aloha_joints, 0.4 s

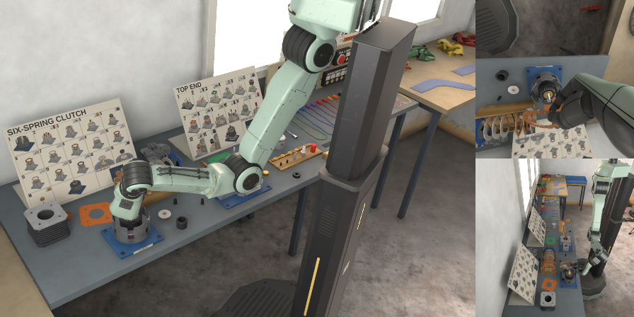R joints -66 22 92 -38 -111 -67, 418 360 199, 62 -69 -37, 3 49 -87, 0, tips 20 49 148, 23 65 150, 8 54 75, -13 51 67. Torso joints 704. Base. Camera -424 1201 1178, 41 -71 -58, -84 -54 8
[-1.156, 0.377, 1.607, -0.665, -1.935, -1.178, 0.00, 0.020, 0.049, 0.148, 0.023, 0.065, 0.150, 0.008, 0.054, 0.075, -0.013, 0.051, 0.067, 0.704, 0.000, 0.000, 0.000]

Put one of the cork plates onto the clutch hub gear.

[-1.235, 0.481, 1.255, -0.703, -1.894, -1.146, 0.00, 0.022, 0.063, 0.143, 0.025, 0.051, 0.144, 0.008, 0.053, 0.076, -0.013, 0.051, 0.068, 0.704, 0.000, 0.000, 0.000]
